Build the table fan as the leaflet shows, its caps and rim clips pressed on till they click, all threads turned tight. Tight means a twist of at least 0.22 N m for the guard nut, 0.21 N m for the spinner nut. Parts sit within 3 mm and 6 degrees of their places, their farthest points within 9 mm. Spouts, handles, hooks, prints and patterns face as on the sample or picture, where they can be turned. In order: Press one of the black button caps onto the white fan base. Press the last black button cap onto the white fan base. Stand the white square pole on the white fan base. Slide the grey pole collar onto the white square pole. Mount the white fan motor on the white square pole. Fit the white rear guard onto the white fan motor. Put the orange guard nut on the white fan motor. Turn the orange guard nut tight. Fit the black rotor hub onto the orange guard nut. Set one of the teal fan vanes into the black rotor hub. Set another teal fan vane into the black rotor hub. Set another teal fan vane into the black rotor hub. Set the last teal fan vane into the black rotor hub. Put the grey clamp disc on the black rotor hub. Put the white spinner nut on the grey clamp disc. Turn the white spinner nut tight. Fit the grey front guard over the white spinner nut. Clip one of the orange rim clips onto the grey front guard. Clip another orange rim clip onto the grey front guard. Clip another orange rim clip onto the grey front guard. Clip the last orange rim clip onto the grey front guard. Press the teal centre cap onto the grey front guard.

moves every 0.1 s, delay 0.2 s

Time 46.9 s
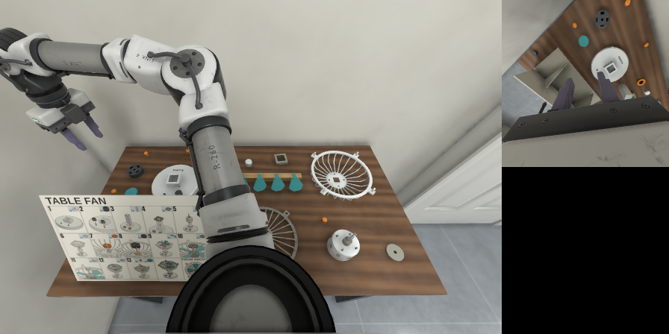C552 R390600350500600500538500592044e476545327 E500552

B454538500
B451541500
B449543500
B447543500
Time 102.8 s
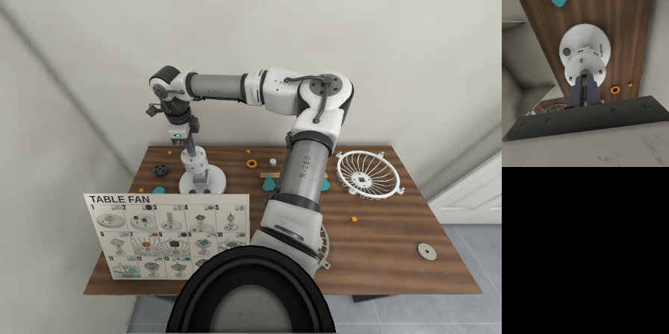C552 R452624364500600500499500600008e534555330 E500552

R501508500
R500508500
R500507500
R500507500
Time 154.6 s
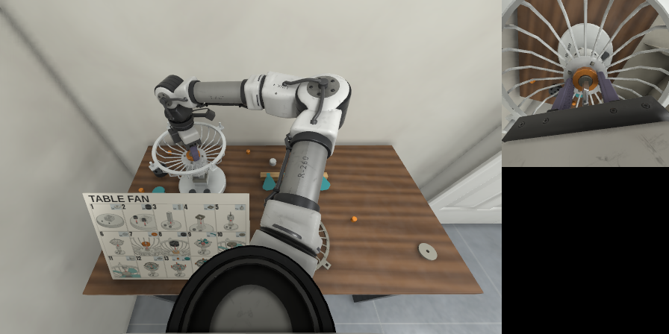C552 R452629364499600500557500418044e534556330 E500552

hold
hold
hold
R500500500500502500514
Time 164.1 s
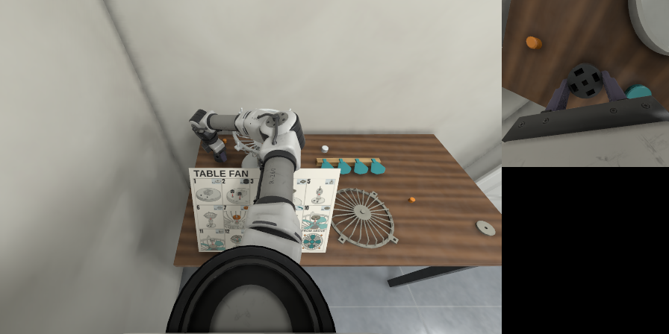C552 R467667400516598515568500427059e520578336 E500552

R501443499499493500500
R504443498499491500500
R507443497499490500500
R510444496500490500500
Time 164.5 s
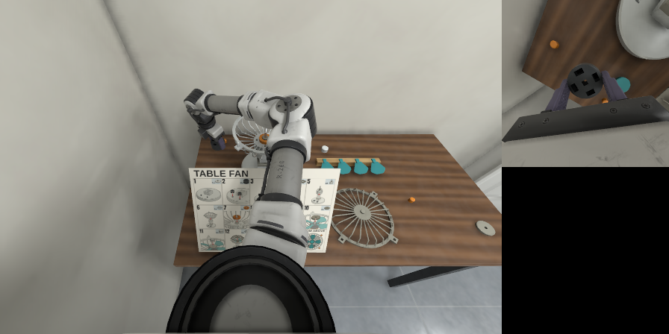C552 R467644400514598516575500434059e525565335 E500552

R512445496500490500500
R514446495500490500500
R518448494499490500500
R524453492499490500500
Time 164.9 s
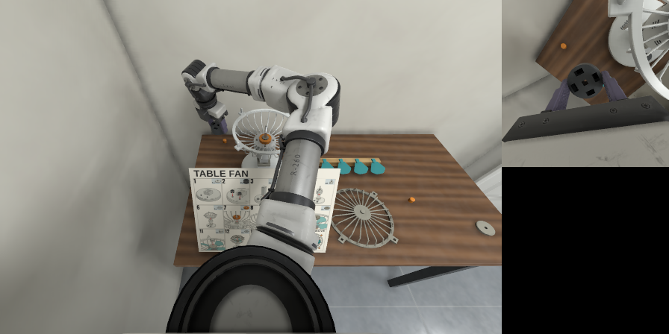C552 R473621398511598518584500446059e532553330 E500552

R535464488500490500500e532485479
R544475485500490500500e543499476
R551484484500490499500e546506474
R553489484500490499500
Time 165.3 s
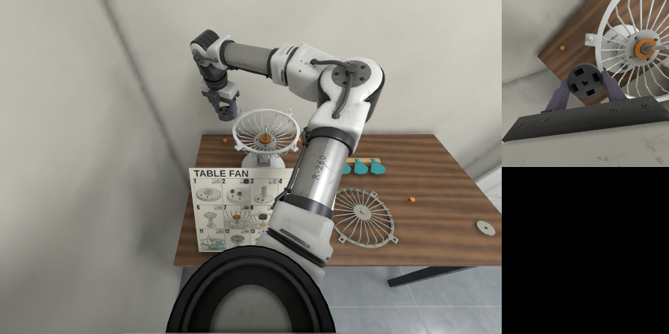C552 R485608394509598520590500457059e545547321 E500552

R553491483500491500500
R550491483500493500500
R541495486499496500500
R529501490499498499500
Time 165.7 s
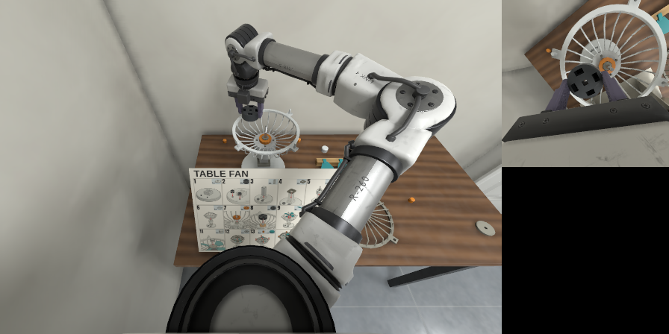C552 R509604387506597521595500469059e562548308 E500552

R515512495
R506518499
R500514500
hold
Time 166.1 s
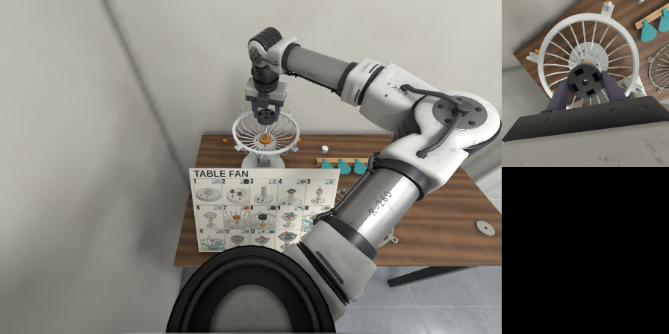C552 R515608385507598520596499470059e567549303 E500552

R500501500
hold
hold
hold
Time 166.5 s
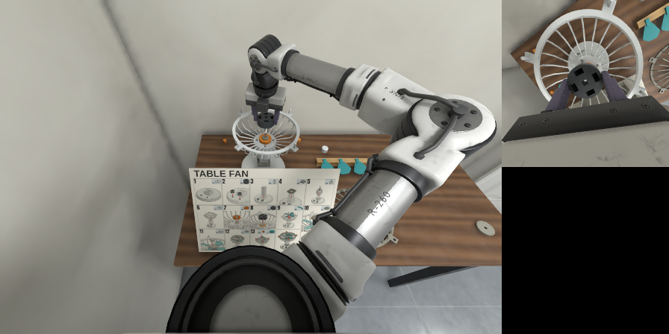C552 R515609385507598521596499470059e568550303 E500552

R500500500
R501503499500500501500
R501505499
R501506500
R500505500
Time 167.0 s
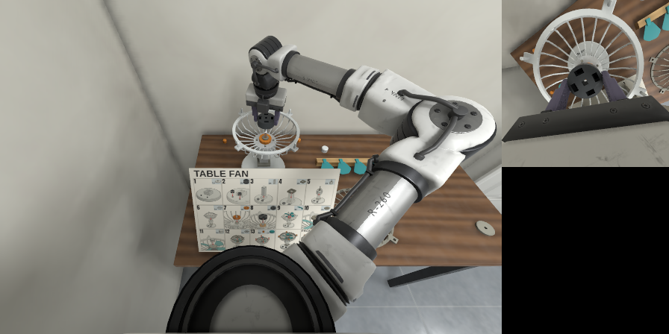C552 R515610385506598521596500470059e568551303 E500552

R500505500
R500505500
R500506500
R500506500
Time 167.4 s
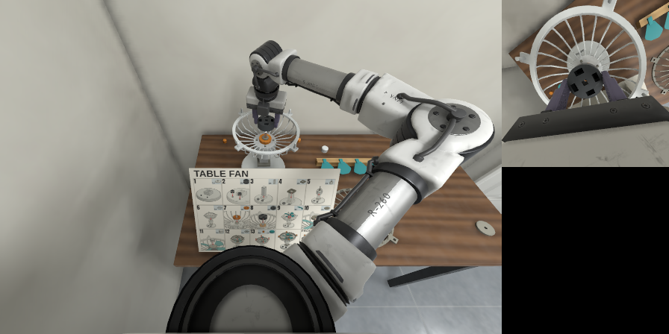C552 R515612385506598521596500470059e568552303 E500552

R500506500
R500506500
R500506500
R500506500
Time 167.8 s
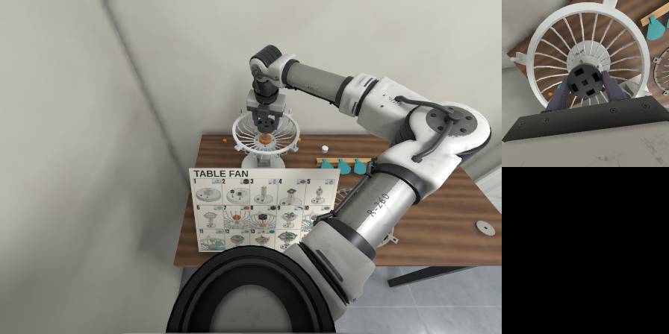C552 R515615385506598521596500470059e569553303 E500552

R500505500
R500505500
R500505500
R500506500
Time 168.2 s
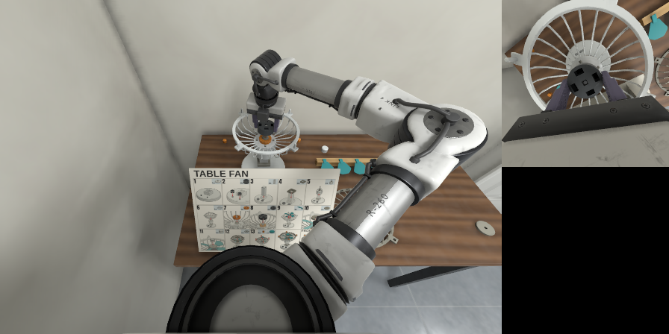C552 R515617385506598521596500470059e569554304 E500552

R500506500
R500506500
R500506500
R500506500
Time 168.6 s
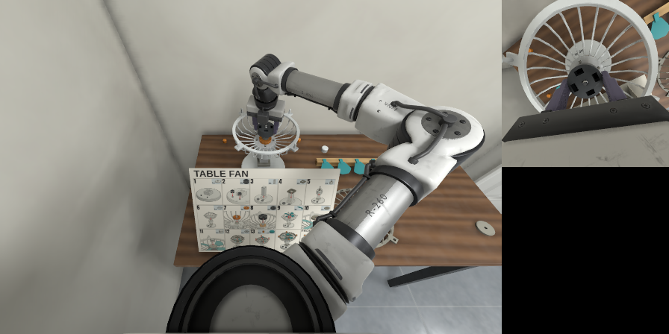C552 R515620385506598521596500470059e569555304 E500552

R500505500
R500505500
R500505500
R500506500
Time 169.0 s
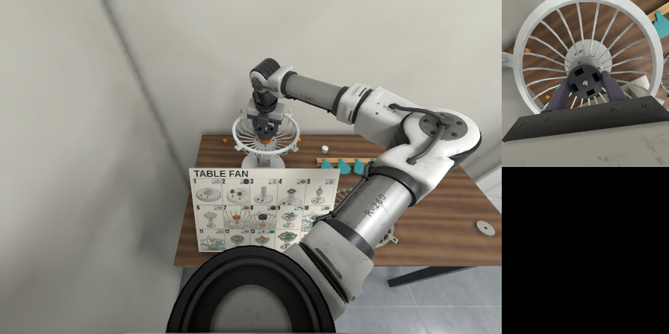C552 R515622385506598521596500470059e569556304 E500552

R500506500
R500506500
R500505500
R500504500
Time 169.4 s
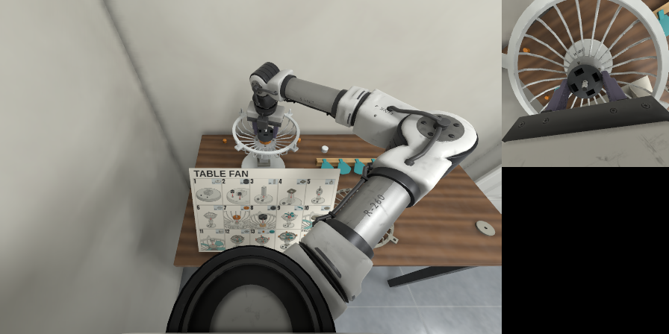C552 R515624385506598521596500470059e569557304 E500552

hold
hold
R500501500
R500500500500500500514
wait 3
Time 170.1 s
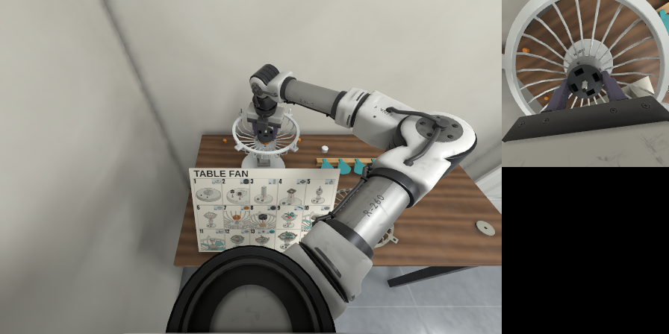C552 R515625385506598521596500471059e569557304 E500552

R500498500
R500490500
R500480500
R500470500499500501500
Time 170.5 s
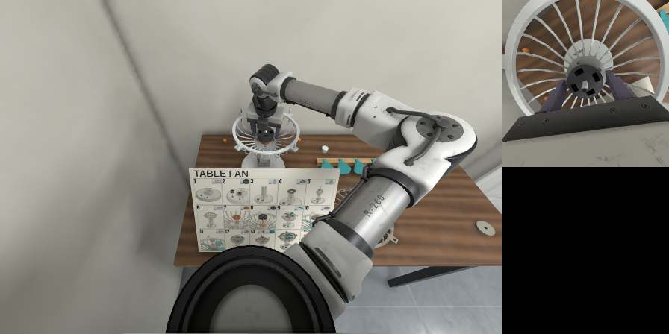C552 R515624385506598521596500470073e569557304 E500552

R500466499497500501500
R500469498492500502500
R499475497487500503500
R498479497486500504500
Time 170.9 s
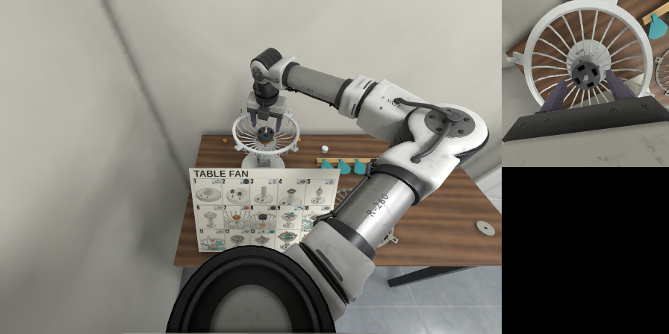C552 R515611384505599516596500470073e568551304 E500552

R498482497489500503500
R499488498494500502500
hold
R500500500
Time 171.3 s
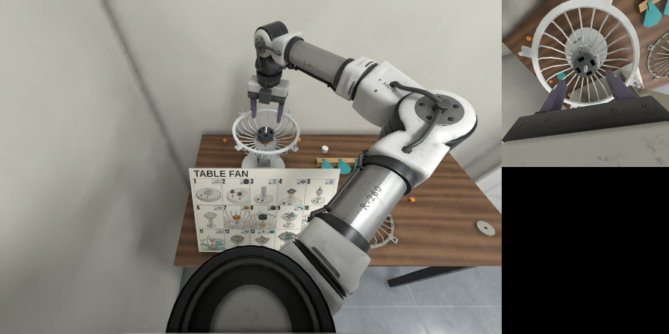C552 R514604383500600501595500470073e564550308 E500552

hold
hold
hold
B500498500
B501494500
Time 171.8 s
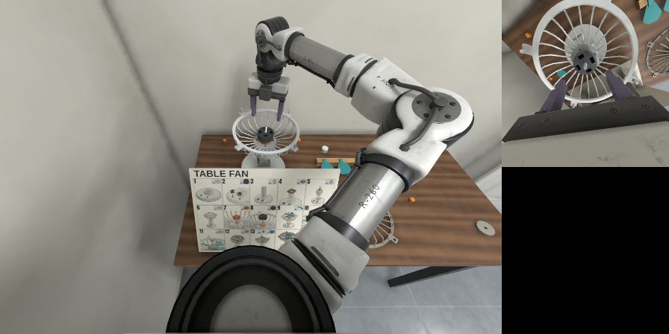C552 R514604383500600500595500470073e564550308 E500552

B501488500
B502482500
B502476500
B503471500
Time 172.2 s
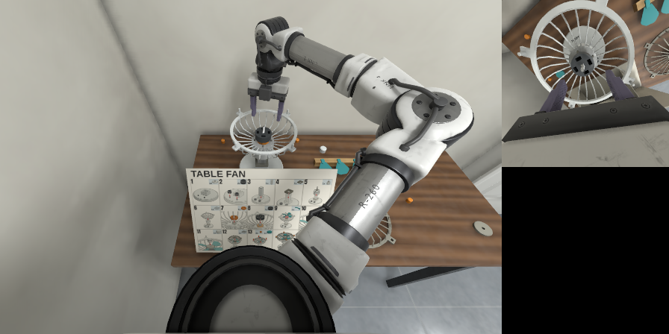C552 R514604383500600500595500470073e564550308 E500552

B504466500
B504462499
B504459499
B504457500
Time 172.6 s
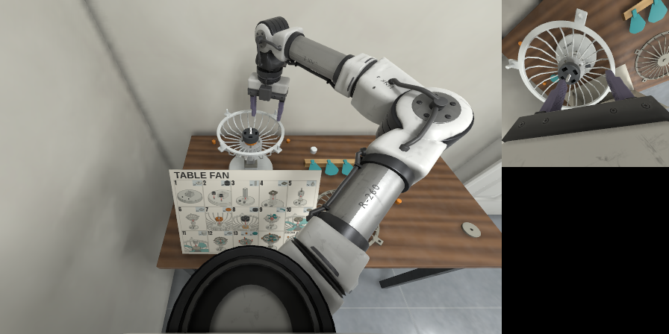C552 R514604383500600501595500470073e564550308 E500552

B505456500
B505456500
B505457500
B504459500
